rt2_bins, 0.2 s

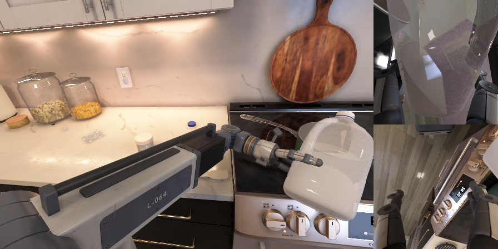R 664 -13 161, 0 0 -100, 0 100 0, 126, tips 0 -75 146, 12 74 147, -12 74 147. L 603 234 117, 46 -89 -3, -49 -28 82, 122, tips 0 77 143, 12 -62 150, -12 -63 149. Camera 213 7 483, 25 82 -51, 94 -34 -8

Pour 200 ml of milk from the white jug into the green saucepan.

0 128 128 128 128 128 128 0 128 128 128 128 128 128 128 128 128 128 128 129 128 130 128 38 128 128 128 128 128 128 128 128 128
